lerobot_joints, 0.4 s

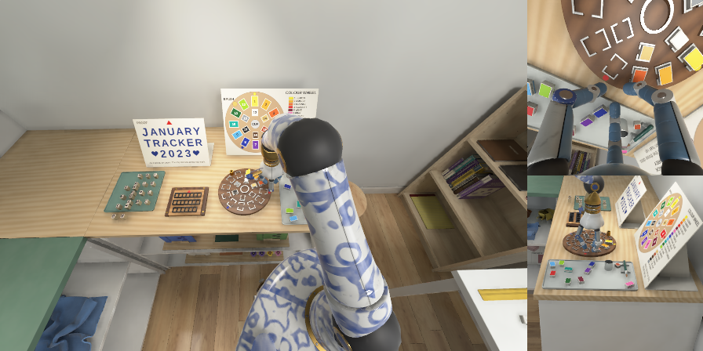R joints -53 42 -15 99 15 42 7, 422 322 50, -1 -1 -100, 92 39 -1, 29, tips 0 -23 146, 19 11 146, -20 11 146. Torso joints 532. Base. Camera 6 179 745, 52 22 -82, 39 -92 0
{"j1.pos": -52.7, "j2.pos": 41.7, "j3.pos": -14.9, "j4.pos": 98.6, "j5.pos": 14.7, "j6.pos": 42.0, "j7.pos": 7.2, "grip.pos": 20, "thumb_x.pos": 0.0, "thumb_y.pos": -22.5, "thumb_z.pos": 146.2, "index_x.pos": 19.3, "index_y.pos": 10.9, "index_z.pos": 146.2, "middle_x.pos": -19.6, "middle_y.pos": 10.9, "middle_z.pos": 146.0, "t1.pos": 531.7, "forward.pos": 0.0, "left.pos": 0.0, "turn_left.pos": 0.0}

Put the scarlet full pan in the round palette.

{"j1.pos": -43.3, "j2.pos": 30.1, "j3.pos": -10.8, "j4.pos": 120.8, "j5.pos": 9.7, "j6.pos": 30.4, "j7.pos": -13.5, "grip.pos": 20, "thumb_x.pos": 0.0, "thumb_y.pos": -22.1, "thumb_z.pos": 146.5, "index_x.pos": 19.2, "index_y.pos": 10.4, "index_z.pos": 146.1, "middle_x.pos": -19.7, "middle_y.pos": 11.4, "middle_z.pos": 146.8, "t1.pos": 531.8, "forward.pos": 0.1, "left.pos": 0.3, "turn_left.pos": 0.0}
